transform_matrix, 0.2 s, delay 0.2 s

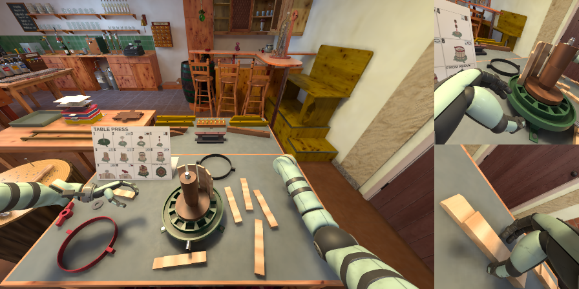R 516 -374 23, -17 1 -98, -5 -100 0, 45, tips 12 10 105, 20 67 105, 6 68 106. L 422 323 143, -35 -81 -47, -92 39 2, 42, tips 13 -12 104, 20 -67 105, 6 -67 105. Base. Head 0 32. Camera 124 1 631, 79 0 -62, 0 -100 0
right matrix: 0.983 -0.051 -0.174 0.516 -0.050 -0.999 0.011 -0.374 -0.174 -0.002 -0.985 0.023; gripper: 0.045; thumb: 0.012 0.010 0.105; index: 0.020 0.067 0.105; middle: 0.006 0.068 0.106
left matrix: -0.173 -0.919 -0.355 0.422 -0.442 0.394 -0.806 0.323 0.880 0.018 -0.475 0.143; gripper: 0.042; thumb: 0.013 -0.012 0.104; index: 0.020 -0.067 0.105; middle: 0.006 -0.067 0.105
base: 0.000 0.000 0.000
head: -0.002 0.560

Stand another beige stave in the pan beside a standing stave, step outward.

right matrix: 0.984 -0.050 -0.172 0.516 -0.049 -0.999 0.011 -0.374 -0.172 -0.003 -0.985 0.012; gripper: 0.032; thumb: 0.012 0.016 0.105; index: 0.020 0.061 0.105; middle: 0.006 0.058 0.106
left matrix: -0.174 -0.919 -0.354 0.422 -0.443 0.394 -0.805 0.323 0.879 0.017 -0.476 0.143; gripper: 0.043; thumb: 0.013 -0.011 0.104
head: -0.005 0.560
